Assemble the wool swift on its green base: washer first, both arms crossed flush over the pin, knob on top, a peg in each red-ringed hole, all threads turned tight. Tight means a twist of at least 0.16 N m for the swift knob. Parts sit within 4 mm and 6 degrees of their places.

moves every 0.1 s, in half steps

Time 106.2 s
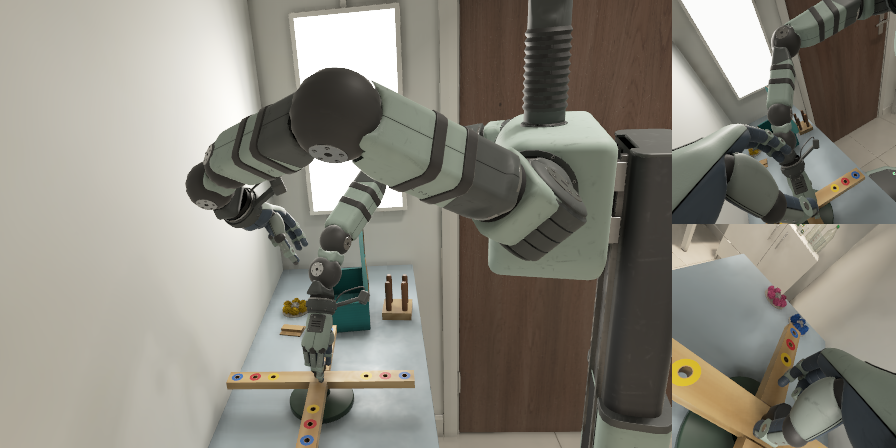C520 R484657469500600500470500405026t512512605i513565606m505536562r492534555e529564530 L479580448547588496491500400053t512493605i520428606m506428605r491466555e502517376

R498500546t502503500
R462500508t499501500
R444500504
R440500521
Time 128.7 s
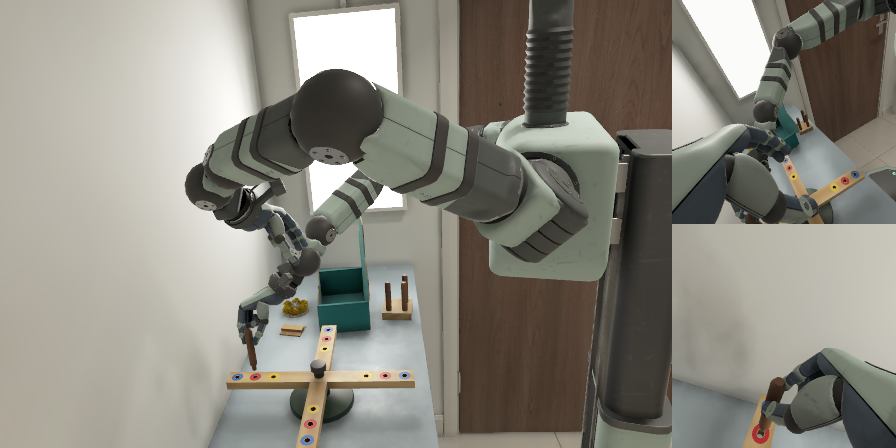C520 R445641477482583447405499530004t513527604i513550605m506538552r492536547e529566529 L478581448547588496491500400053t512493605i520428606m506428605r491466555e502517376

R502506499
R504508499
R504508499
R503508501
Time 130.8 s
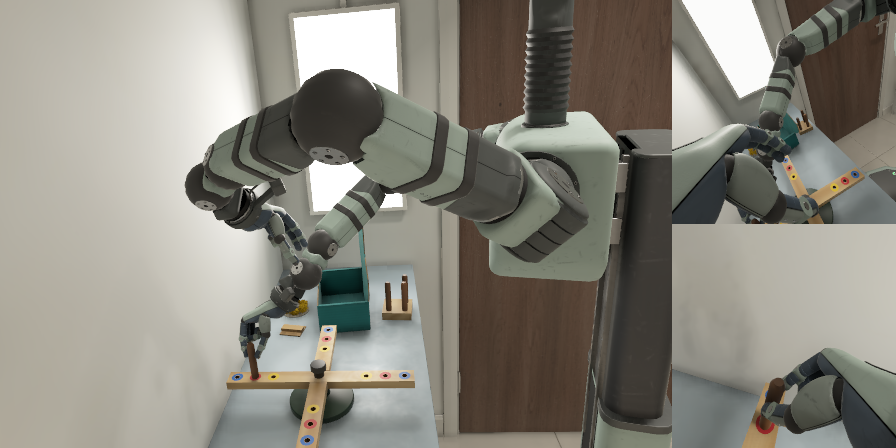C520 R445649477482583447405499530006t513526605i513552606m506538552r492536547e529571526 L479581448547588496491500400053t512493605i520428606m506428605r491466555e502517376

Rt500499500i500501500
hold
Rt500498500i500501500
Rt500494499i500506499m500500501r500500501
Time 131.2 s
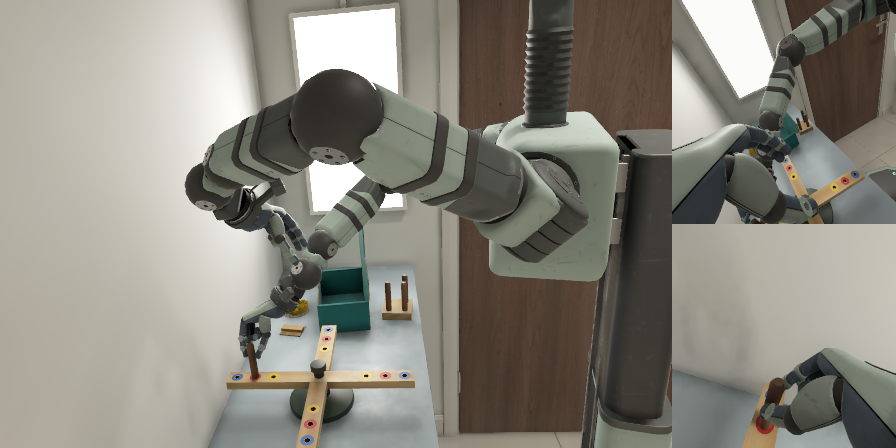C520 R445649477482583447405499530008t513525605i513553606m506538552r492535547e529571526 L479581448547588496491500400053t512493605i520428606m506428605r491466555e502517376

Rt500493500i500507500m500500502r500499504
Rt500495500m500499506
Rm500500505r500499505
Rm500500505r500499505
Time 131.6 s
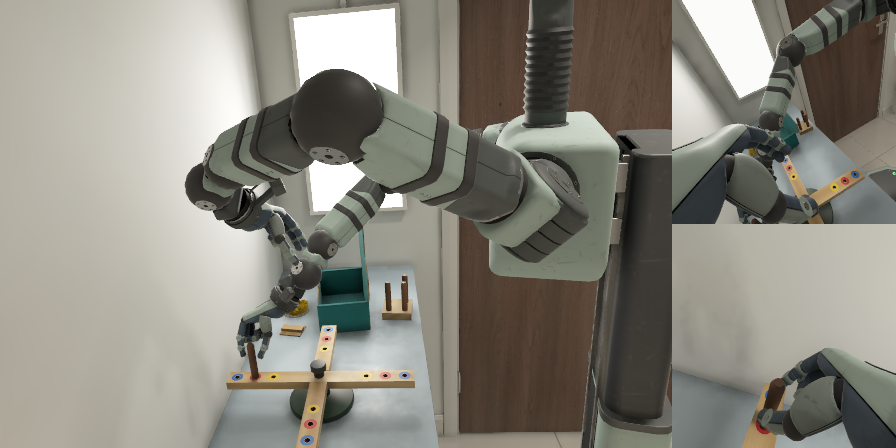C520 R445649477482583447405499530017t513519605i513559606m506537558r492534552e529571526 L479581448547588496491500400053t512493605i520428606m506428605r491466555e502517376

Rm500500505
hold
R503498503m500499503
R512478515
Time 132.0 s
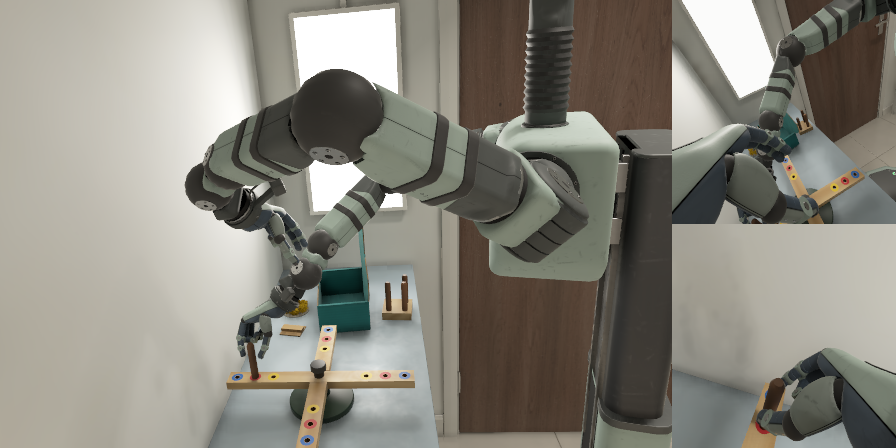C520 R445648477482583447405499530017t513519605i513560606m506537562r492533555e529571526 L478581448547588496491500400053t512493605i520428606m506428605r491466555e502517376

R525454531500502500500
R555454537500504500500
R591478529500506500500e538476576
R612502519500508500500r500500501
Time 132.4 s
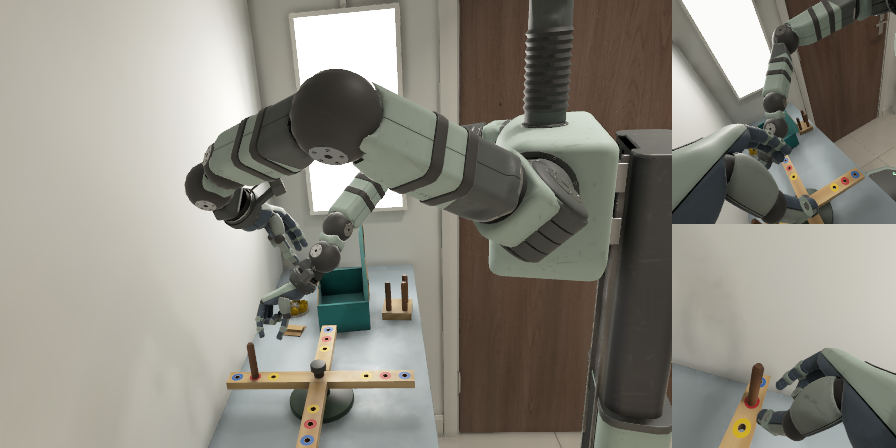C520 R458642484480583448406499534017t513519605i513560606m506536563r492533555e534564539 L479580448547588496491500400053t512493605i520428606m506428605r491466555e502517376

R618512512498510501500
R619518508498508501500
R619520508500508500500
R617520509500510500500
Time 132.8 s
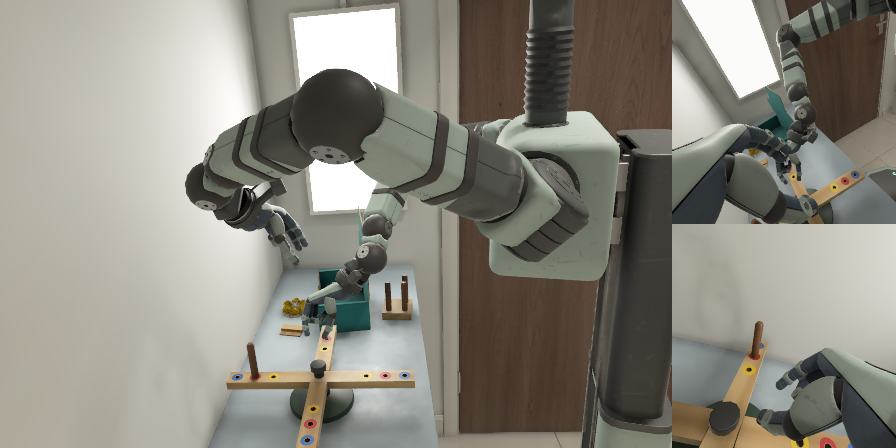C520 R482646486476583450408498540017t513519605i513560606m506536563r492533556e542564550 L479580448547588496491500400053t512493605i520428606m506428605r491466555e502517376

R618518510500510500500e541524535
R617518515500510500500e545530534
R614516518500512500500e543534528
R606512526498516501500e551548526
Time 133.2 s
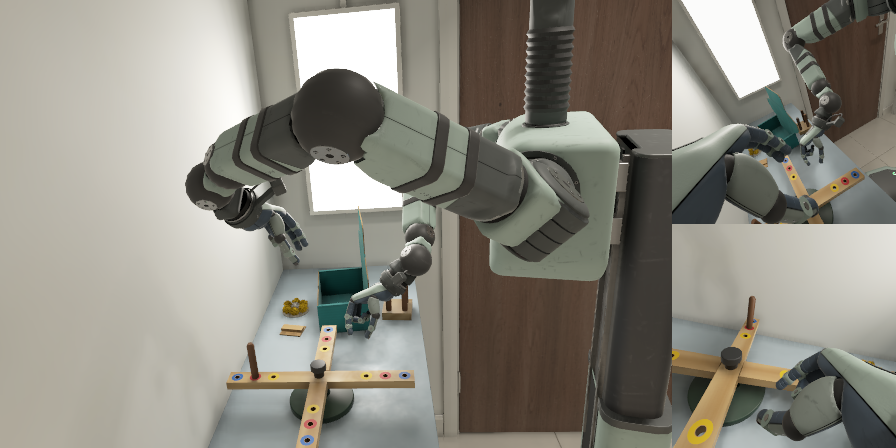C520 R505649489472583452412498548017t513519605i513560606m506536563r492533556e551570557 L479581448547588496491500400053t512493605i520428606m506428605r491466555e502517376

R598510531498518501500e567572524
R593506541500522500500e591592519
R594504554500528500500e616602513
R592502567501534502500e631590507
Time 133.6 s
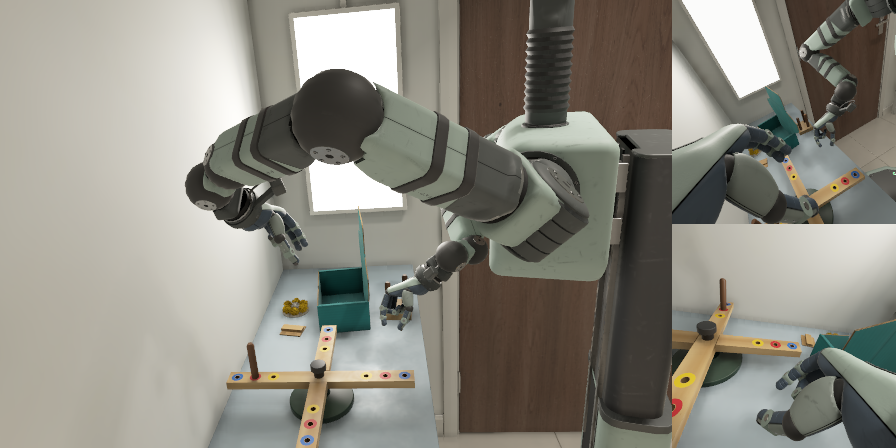C520 R525651499466583456422500562017t513519605i513560606m506536563r492533556e569587561 L479581448547588496491500400053t512493605i520428606m506428605r491466555e502517376

R581498576501536502500e646560506
R569494580501538502500e654532505
R557490587503540501500e643508503
R548488591503540501500e618490500
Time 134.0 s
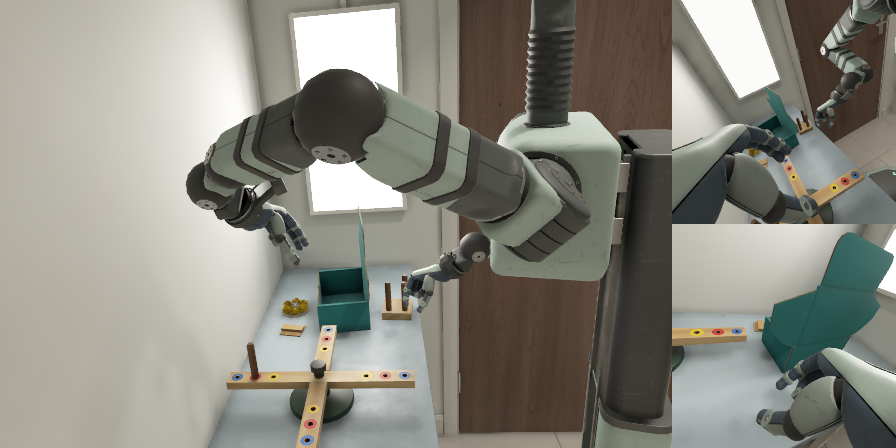C520 R537650514456583466438500579017t513519605i513560606m506536563r492533556e599595562 L479580448547588496491500400053t512493605i520428606m506428605r491466555e502517376

R539486590501540502500e592478499
R533484590500540500500e572474498
R528482590500542500500e556474500
R527482588500540500500e542472499
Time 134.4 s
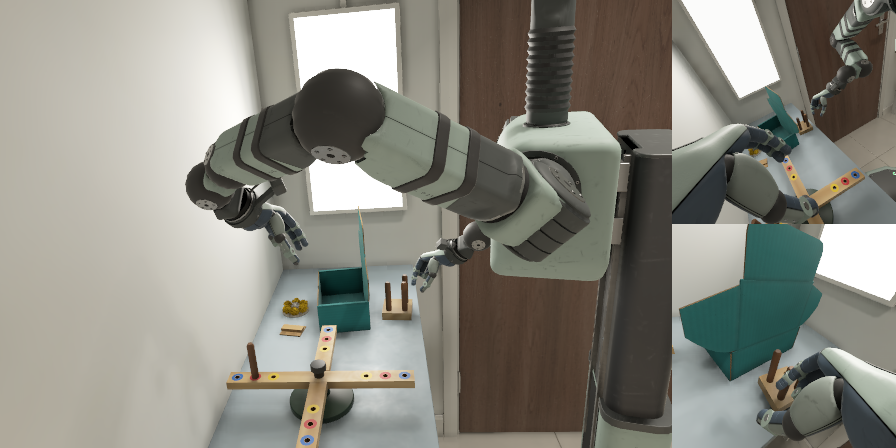C520 R544646536448583482467500594017t513519605i513560606m506536563r492533556e616590563 L479580448547588496491500400053t512493605i520428606m506428605r491466555e501517377

R527484588500540500500e533470502
R526484589502540499500e523468508
R524486589502540499500e509466512
R517494583500538500500e499462513
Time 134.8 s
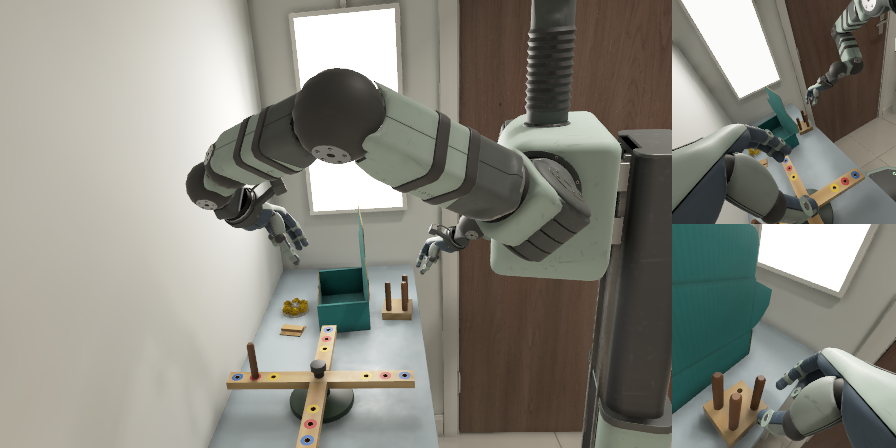C520 R549644555445584497495500600017t513519605i513560606m506536563r492533556e621582565 L479581448547588496491500400053t512493605i520428606m506428605r491466555e501517377

R500514560500528500500
R486530535500516500500
R487526516
R497510503500502500500
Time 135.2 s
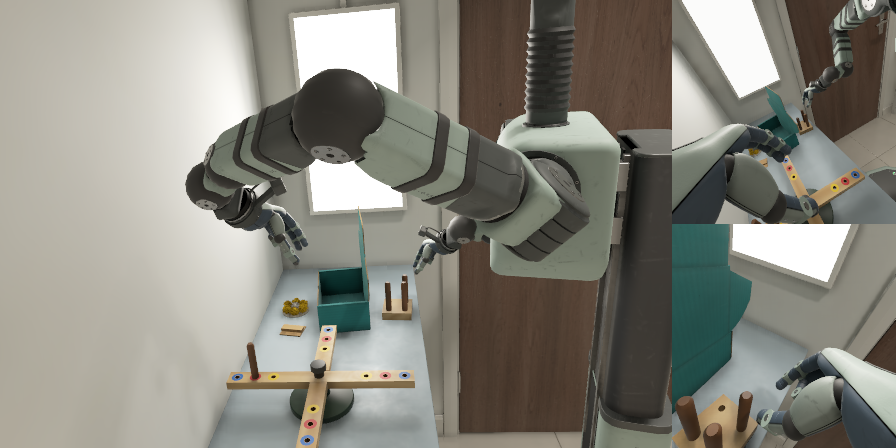C520 R547648562445584503505500600017t513519605i513560606m506536563r492533556e619579566 L479581448547588496491500400053t512493605i520428606m506428605r491466555e501517377

hold
hold
hold
hold
R500498496
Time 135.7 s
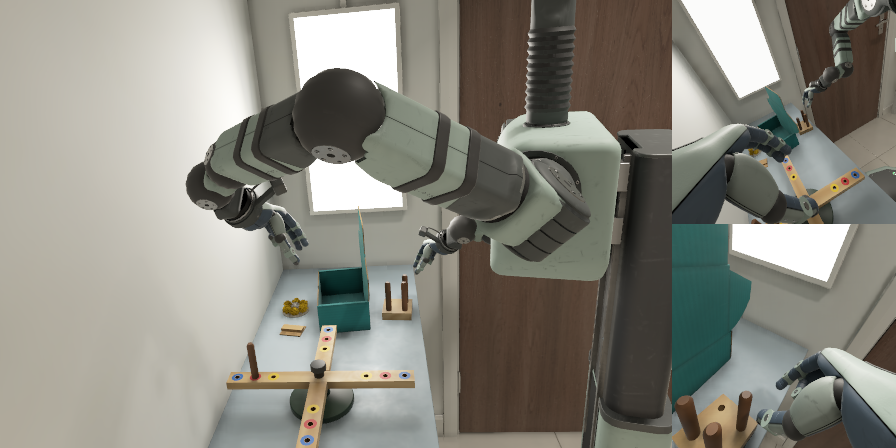C520 R547648562445584503505500600017t513519605i513560606m506536563r492533556e619579566 L479580448547588496491500400053t512493605i520428606m506428605r491466555e502517377

hold
R500498496
hold
hold
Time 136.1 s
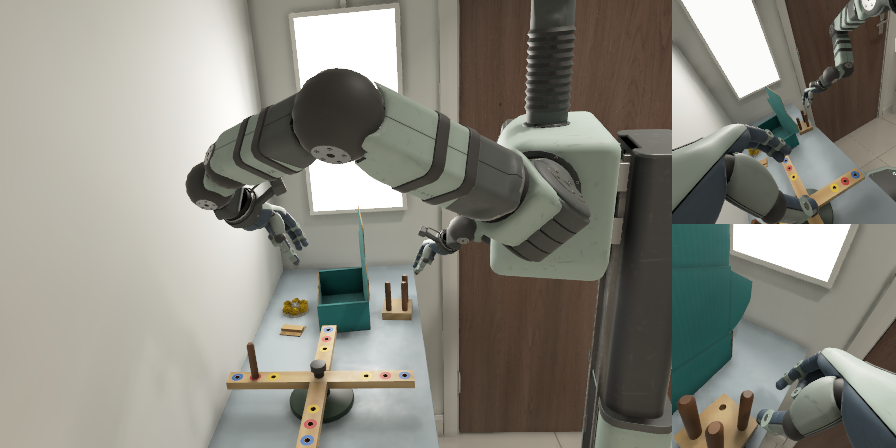C520 R547648562445584503505500600017t513519605i513560606m506536563r492533556e619580566 L479580448547588496491500400053t512493605i520428606m506428605r491466555e502517377

hold
R491516499
R480532499502500499500
R475540501
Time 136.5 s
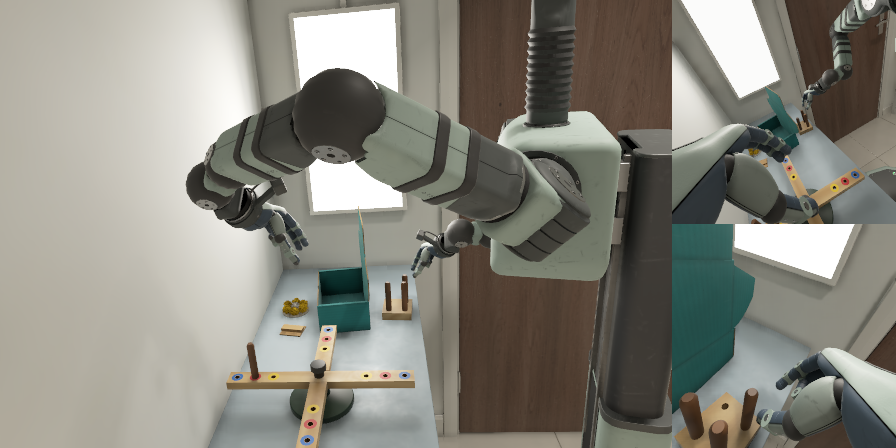C520 R545651562445584503505500600017t513519605i513560606m506536563r492533556e619583565 L479580448547588496491500400053t512493605i520428606m506428605r491466555e502517377

R474540499
R477536500
R482528498
R491516499
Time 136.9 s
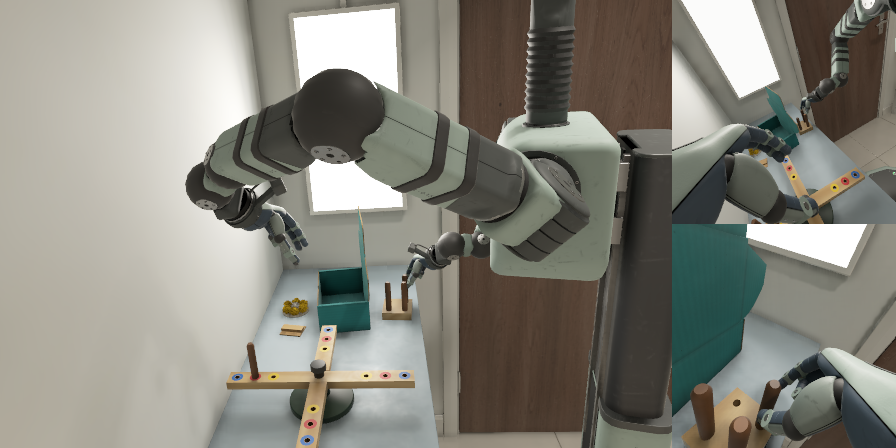C520 R540659562446584503505500600017t513519605i513560606m506536563r492533556e616589563 L479580448547588496491500400053t512493605i520428606m506428605r491466555e502517377

hold
hold
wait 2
Rt500503500i500497500
Rt500506500i500494500
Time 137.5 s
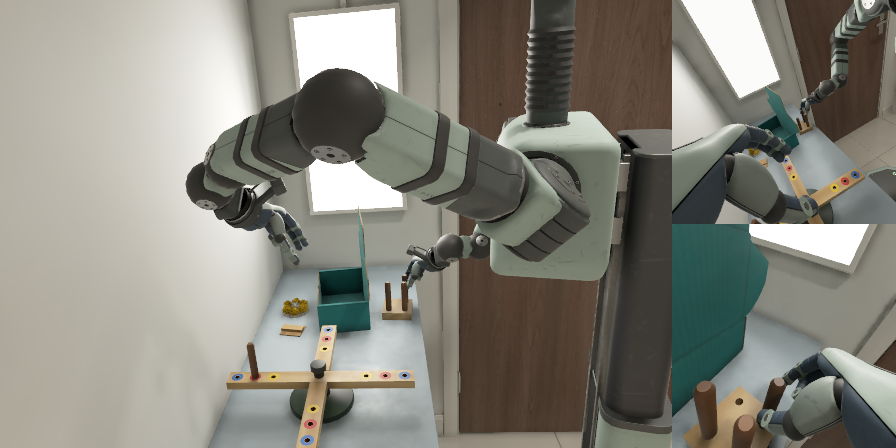C520 R539660562446584503505500600016t513519605i513559606m506536563r492533556e616589563 L479580448547588496491500400053t512493605i520428606m506428605r491466555e502517377

Rt500509500i500493500
Rt500505500i500493500
Rt499505500i500493500
Rt500501499i500497499
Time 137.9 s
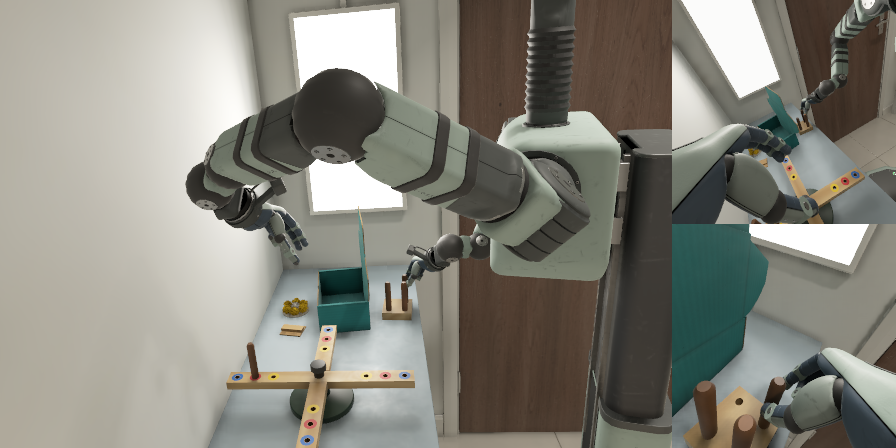C520 R539660562446584503505500600006t513526605i513552606m506536563r492533556e616589563 L479580448547588496491500400053t512493605i520428606m506428605r491466555e502517377

Rt500507498i501493498m500500499r500500499
Rt501512496i502490496m500500497r500500497
R501494497t501514495i502488495
R503472497t501513496m500500497
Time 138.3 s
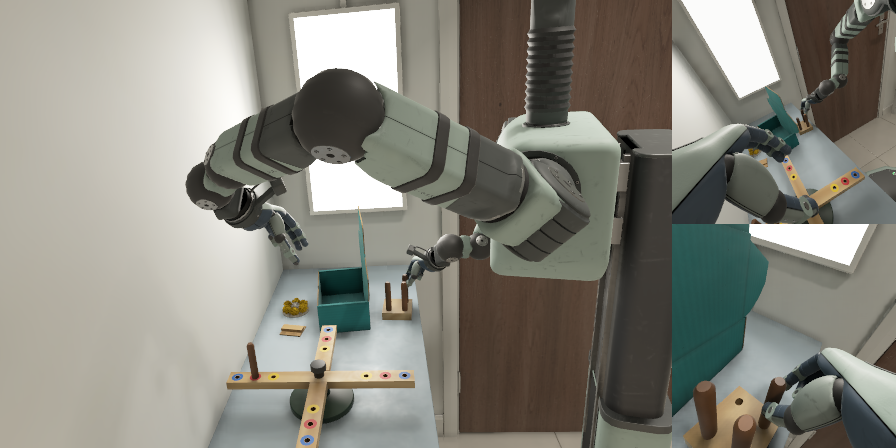C520 R539660562446584503505500600004t513527604i513550605m506537560r492533553e616589563 L479580448547588496491500400053t512493605i520428606m506428605r491466555e502517377

R509448496500498500500t501513496i502487495m500500497r500500498e509470512
R540448493500486500500i502487496r500500498
R570462486500474500500m500500497r500500498
R561478464500466500500
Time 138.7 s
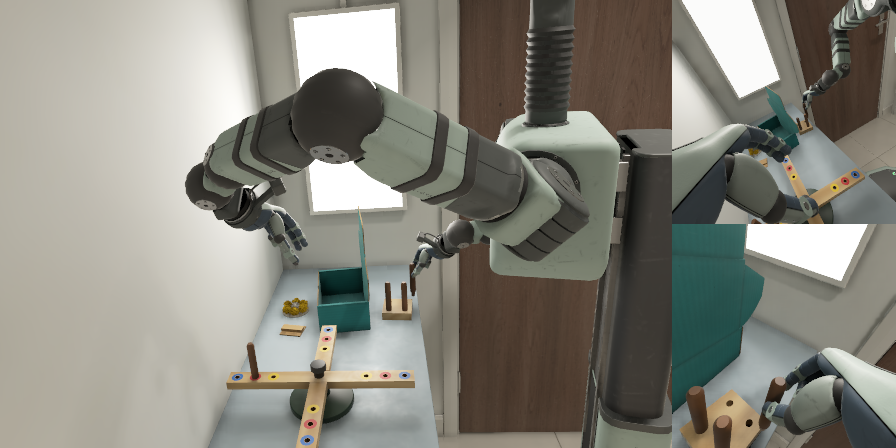C520 R547651561446584498496500600003t513527604i513550605m506537557r492533551e620576567 L479581448547588496491500400053t512493605i520428606m506428605r491466555e501517377

R531488441500462500500m500500497r500500498
R500490421500462500500
R481488411500462500500
R468486401500462500500t502513496m500501498r500501498
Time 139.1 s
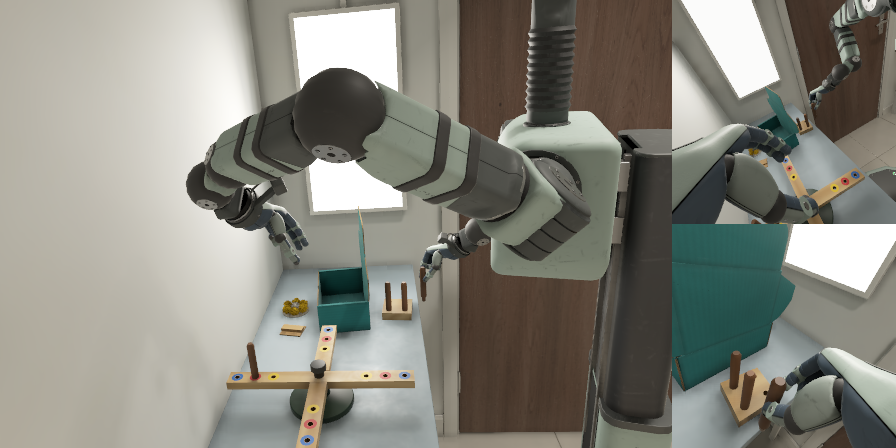C520 R549649549448584485473500596003t513527604i513550605m506537555r492533550e621576567 L479580448547588496491500400053t512493605i520428606m506428605r491466555e501517377

R463484398501462502500e504552483
R461482397499462503500e501556476
R459482398500462500500e494560474
R455480399500464500500r500501499e486562473
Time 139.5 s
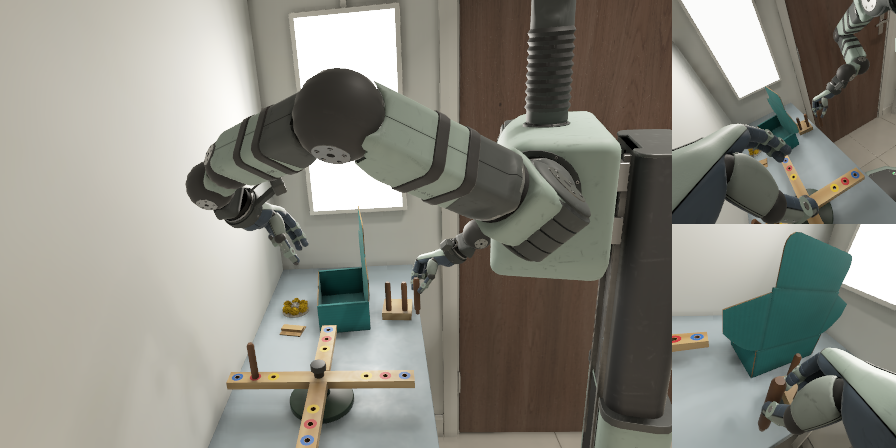C520 R542646528453584472448500585004t513527604i513550605m506538553r492534548e621588562 L479580448547588496491500400053t512493605i520428606m506428605r491466555e501517377

R453482400500464500500e476564471
R451482401500464500500e468564467
R453482400500464500500e459564466
R452480398498464501500e448556466
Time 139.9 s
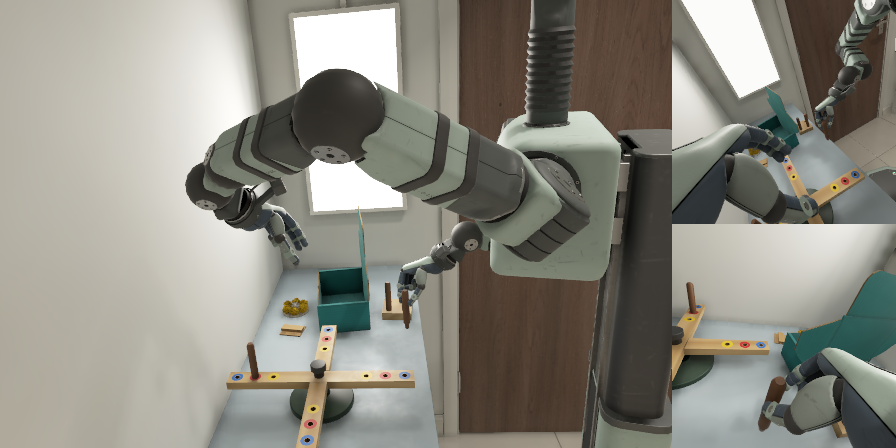C520 R530642504464584460426500567004t513527604i513550605m506538553r492535547e615602555 L479581448547588496491500400053t512493605i520428606m506428605r491466555e501517377

R454482398498464501500
R452482398500466500500
R453482400500466500500
R457486405498468501500
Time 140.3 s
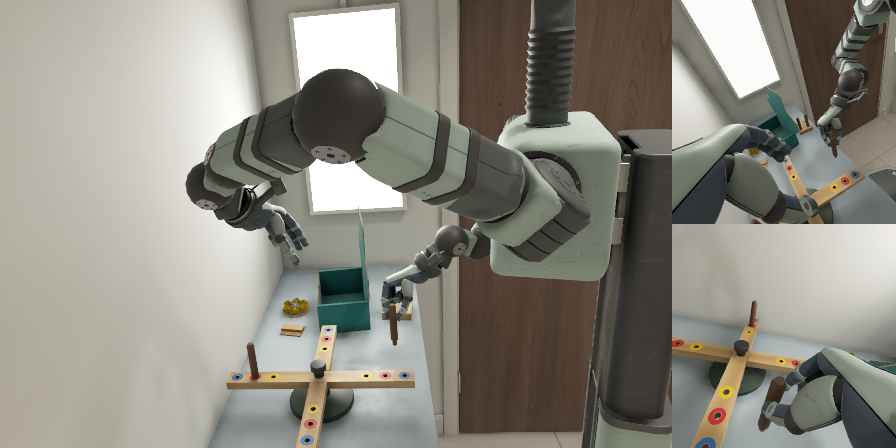C520 R520638483475584452411499546004t513527604i513550605m506538553r492535547e600610550 L479580448547588496491500400053t512493605i520428606m506428605r491466555e502517377

R464494417497470499500e398482513
R477512440499478498500e417482506
R490532468499488498500e451492500
R500532483e485500495
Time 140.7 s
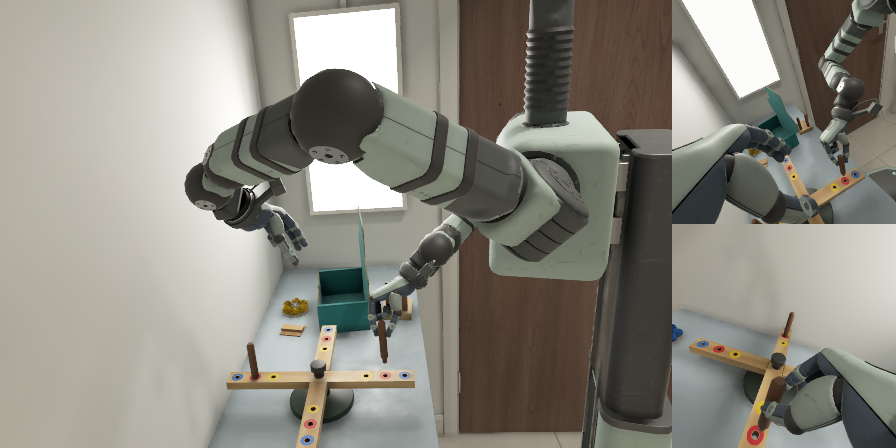C520 R514639471483584449405500532004t513527604i513550606m506538553r492535547e584607551 L478581448547588496491500400053t512493605i520428606m506428605r491466555e502517376

Re499502496
hold
hold
hold
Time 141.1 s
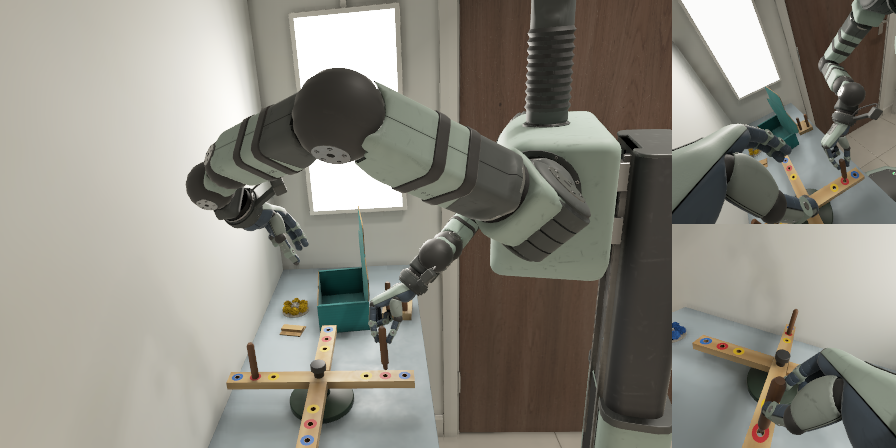C520 R514642470483584448405500531004t513527604i513550606m506538553r492535547e584607551 L479580448547588496491500400053t512493605i520428606m506428605r491466555e502517376

hold
hold
R504500500
hold
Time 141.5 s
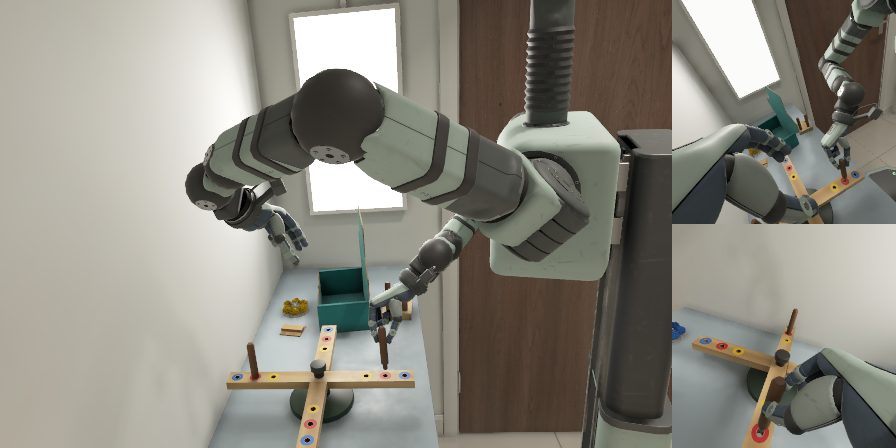C520 R514642470483584448405500531004t513527604i513550606m506538553r492535547e584607551 L479580448547588496491500400053t512493605i520428606m506428605r491466555e502517376

R504500500
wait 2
R504502499501498502500
R503506497501498504500
R503508497503500503500
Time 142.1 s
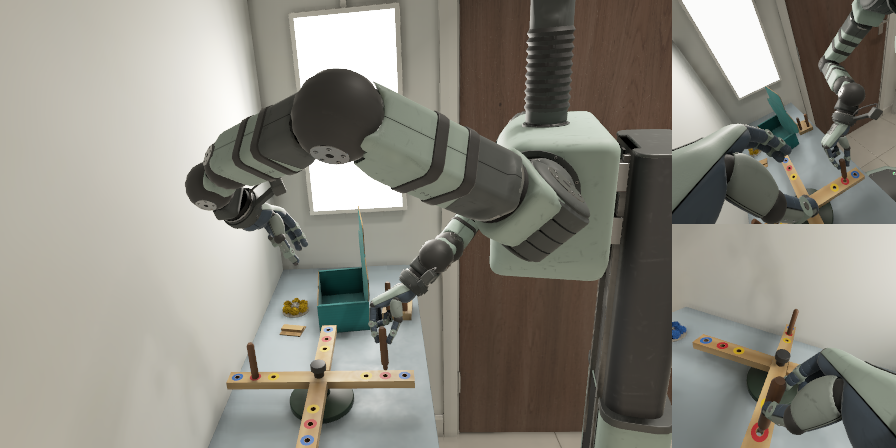C520 R514643470483584448405499530004t513527604i513550606m506538553r492535547e584608551 L479580448547588496491500400053t512493605i520428606m506428605r491466555e502517376

R503508497503502503500
R504510499
R504510499501500502500
R504510499
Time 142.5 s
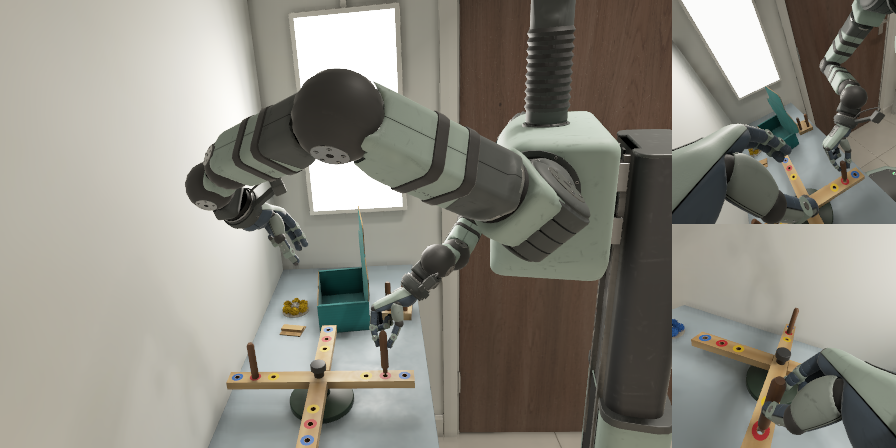C520 R515645469481584450405497531004t513527604i513550606m506538553r492535547e585609549 L479580448547588496491500400053t512493605i520428606m506428605r491466555e502517376

R502510499
R503510501
R504510500
R504510500
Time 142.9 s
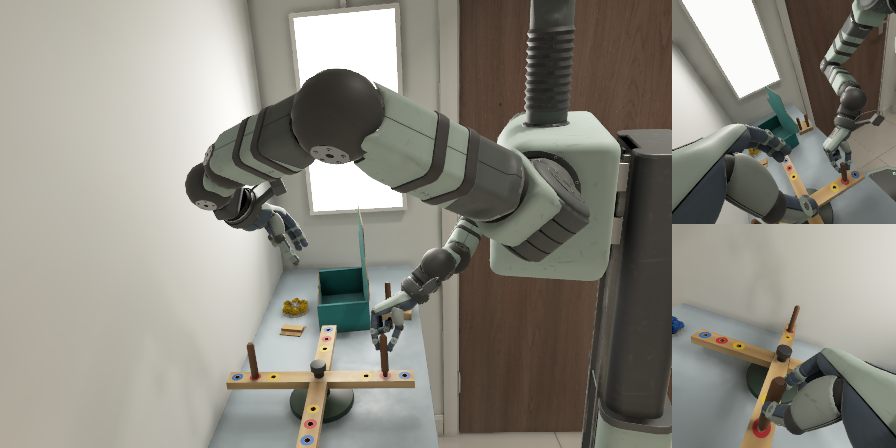C520 R515647470481584450405497531004t513527604i513550606m506538553r492535547e585609549 L479580448547588496491500400053t512493605i520428606m506428605r491466555e502517376

R502510499
R502510499
R504510499
R504508499
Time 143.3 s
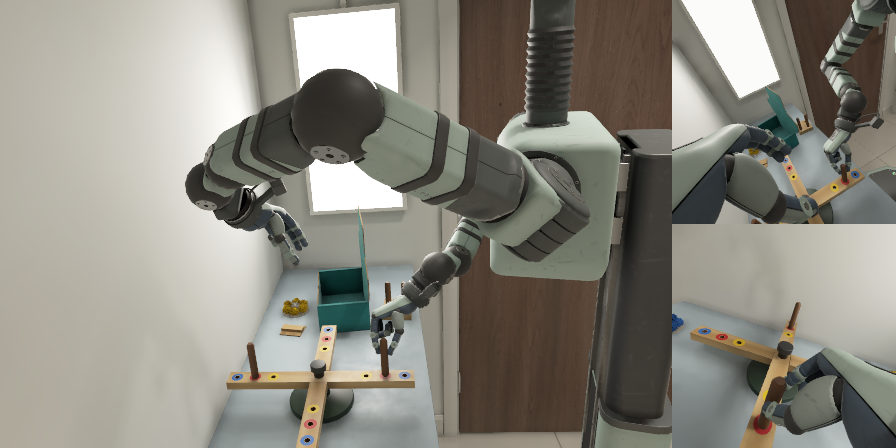C520 R515649470481584450405497531004t513527604i513550606m506538553r492535547e585610549 L479580448547588496491500400053t512493605i520428606m506428605r491466555e502517376

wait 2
R502500499
hold
Rt500508498i501492498
Rt500501500i500499500
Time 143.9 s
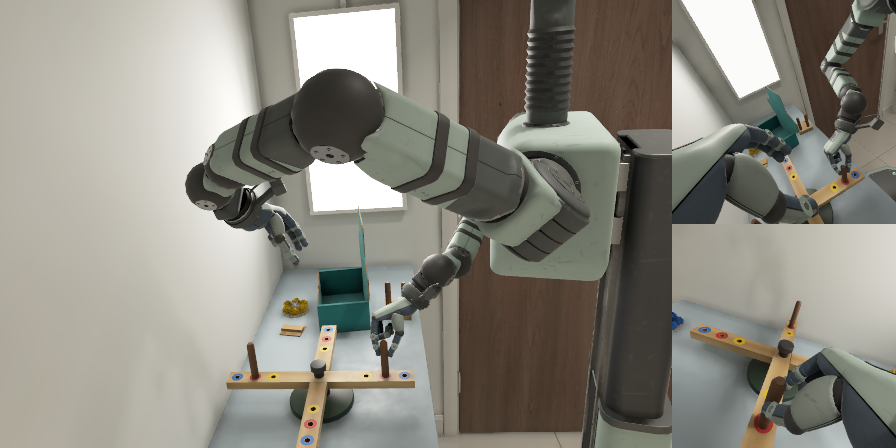C520 R515650469481584450405497531004t513527604i513551606m506538553r492535547e585610549 L479580448547588496491500400053t512493605i520428606m506428605r491466555e502517376

Rt500499500i500501500
hold
Rt500499500i500501500
hold
Rt500496500i499504500
Rt500493500i500508500m500500503r500499503
Ri500507499m500500504r500498505
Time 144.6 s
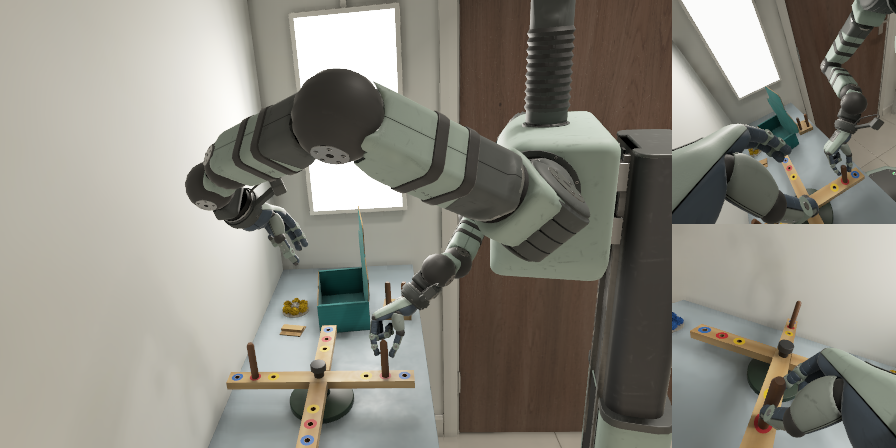C520 R514650469481584450405497531010t513524605i513554606m506538553r492535547e585610549 L479580448547588496491500400053t512493605i520428606m506428605r491466555e502517376

Rt500497500m500498505r500499506
Rt500499500m499499506r500499505
Rr500500504
R507488506m500500504
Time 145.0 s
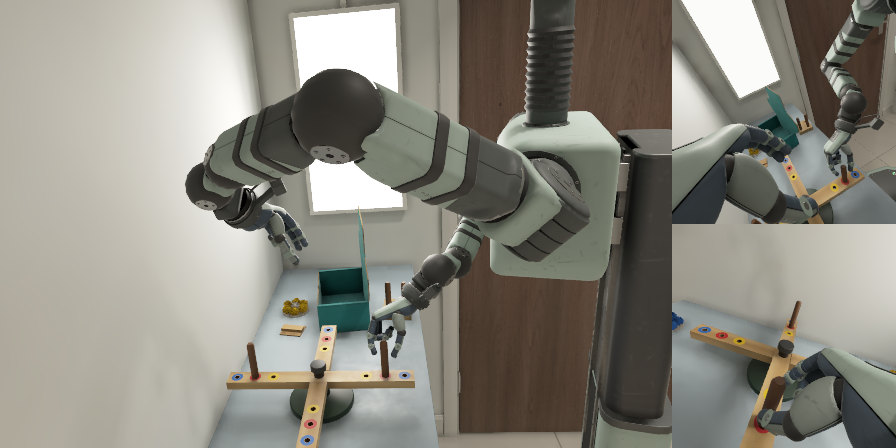C520 R514650469481584450405497531016t513519605i513560605m505536559r492534554e585610549 L479580448547588496491500400053t512493605i520428606m506428605r491466555e502517376

R514464525500502500500m500500502
R524450551500508500500e532468539
R535460579498520501500e558466540
R546478596498532501500e574472530
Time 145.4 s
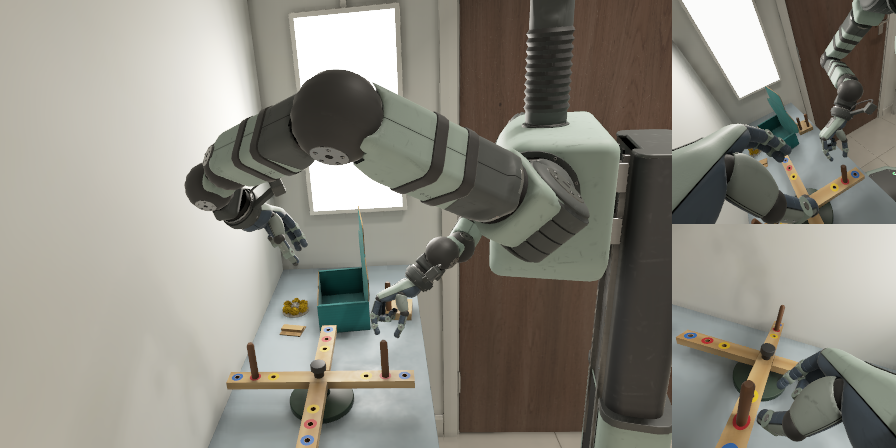C520 R518642479478584451407497537017t513519605i513560605m505536562r492534555e592604555 L478581448547588496491500400053t512493605i520428606m506428605r491466555e502517376

R548492604500538500500e576476520
R548500604500540500500e572476513
R547502604500540500500e563468514
R545502605500542500500
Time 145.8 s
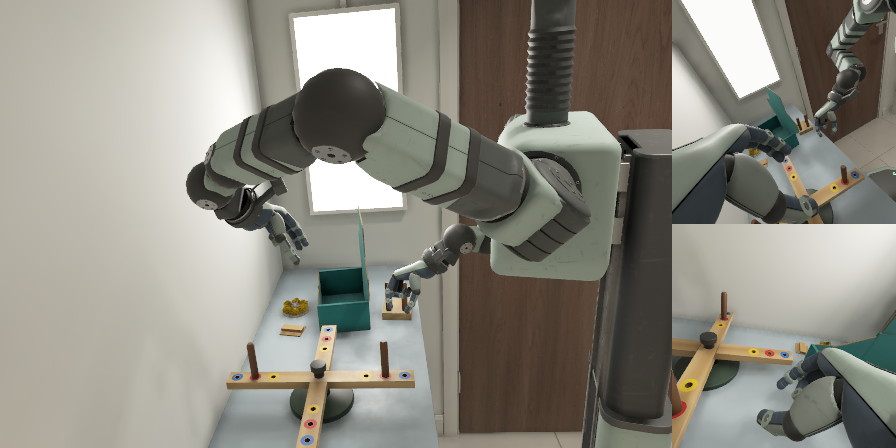C520 R528641501465584458421498561017t513519605i513560605m505536562r492534555e607598560 L479580448547588496491500400053t512493605i520428606m506428605r491466555e502517376

R545504605500542500500
R547504604500540500500
R547502604500540500500
R546502602500540500500
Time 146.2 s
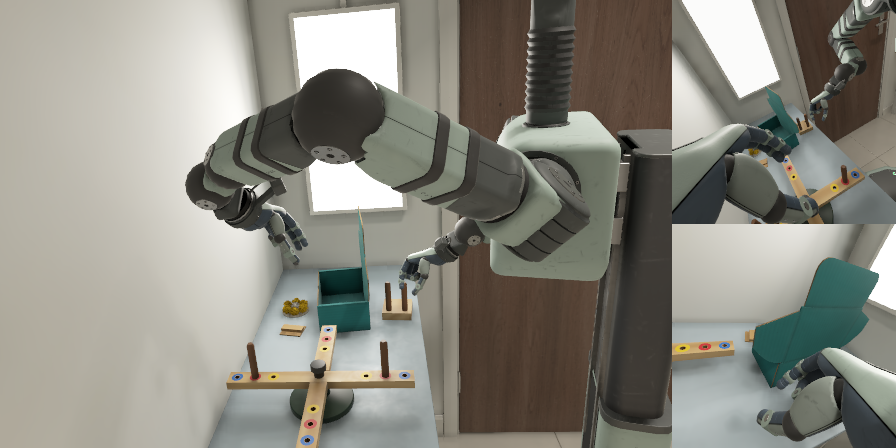C520 R535642521456584467439499579017t513519605i513560605m505536562r492534555e615586565 L479580448547588496491500400053t512493605i520428606m506428605r491466555e502517377

R544502603500542500500
R543502601500540500500
R540506598499540498500
R529516585499534498500
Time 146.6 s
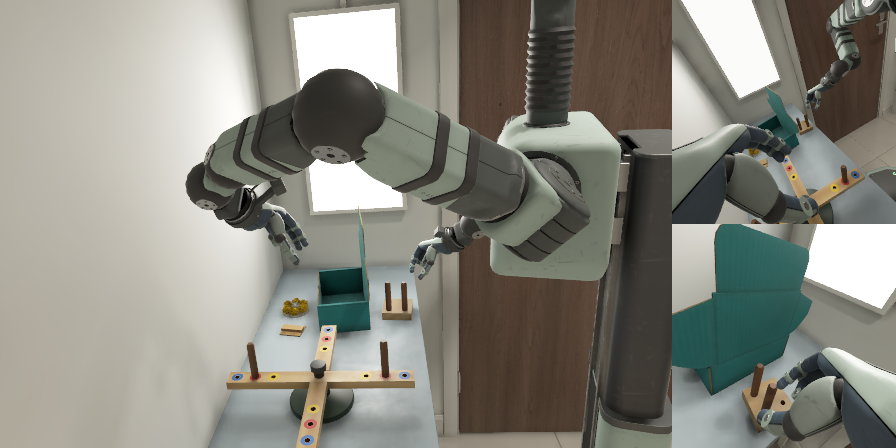C520 R545643545448584482467500595017t513519605i513560605m505536562r492534555e618573569 L479580448547588496491500400053t512493605i520428606m506428605r491466555e502517377

R506532555500524500500
R491536527500514500500
R490522506
hold
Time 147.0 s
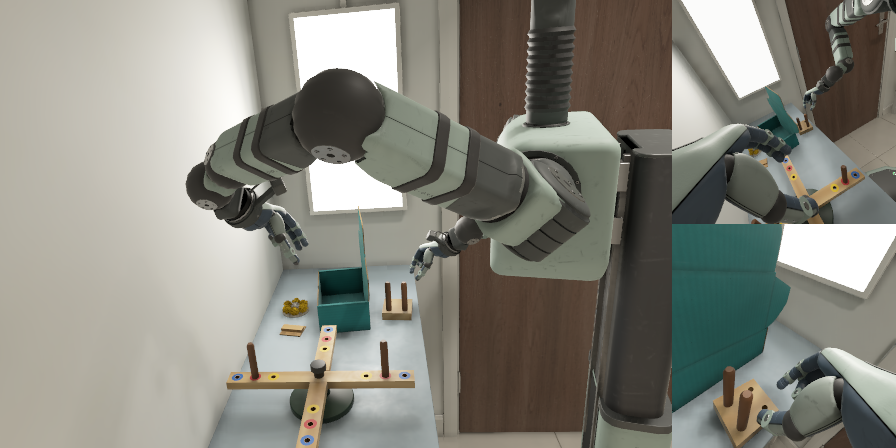C520 R545649554446584488479500598017t513519605i513560605m505536562r492534555e617573569 L479580448547588496491500400053t512493605i520428606m506428605r491466555e502517377

hold
R503498497
hold
hold
